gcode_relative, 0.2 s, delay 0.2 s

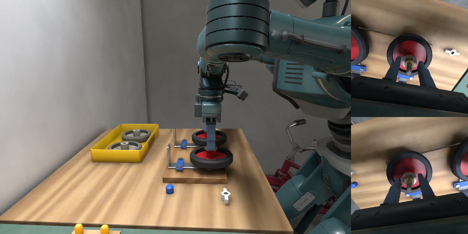R 346 -89 890, 1 0 -100, 1 100 0, 40. L 345 81 892, 0 0 -100, 1 100 0, 40. Base. Camera 369 771 1137, 10 -97 -24, -99 -10 -3

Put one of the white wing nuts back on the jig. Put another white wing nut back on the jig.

T1 G91 G1 X-0.6 Y-0.8 Z21.9 A0.0 B0.0 C0.0 S65.8
T2 G91 G1 X-0.1 Y0.0 Z16.2
